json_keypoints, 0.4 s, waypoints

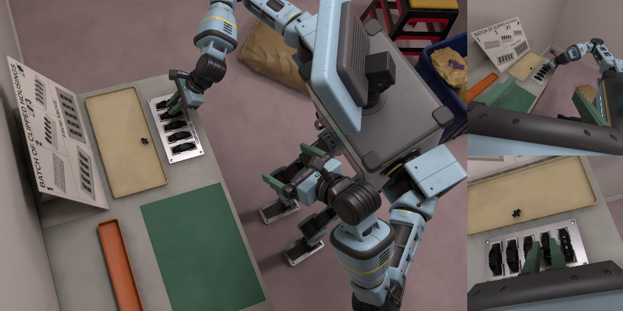R 465 -370 61, 55 -9 -83, -17 -99 0, 18. L 414 79 458, 15 -83 -54, -98 -19 2, 110. Base. Camera 891 389 1515, -32 -32 -89, -86 49 13
{"right": {"points": [398.5, -358.6, 160.1, 467.7, -351.2, 60.5, 461.3, -388.6, 60.5]}, "left": {"points": [396.2, 177.7, 523.3, 350.1, 66.2, 459.7, 477.7, 91.0, 456.6]}, "base": [0.0, 0.0, 0.000]}

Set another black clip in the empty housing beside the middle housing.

{"right": {"points": [398.6, -358.6, 156.1, 467.2, -354.1, 56.5, 461.8, -385.7, 56.5]}, "left": {"points": [395.4, 178.2, 523.5, 349.5, 66.5, 460.0, 477.0, 91.5, 456.8]}, "base": [-0.6, -0.1, 0.000]}
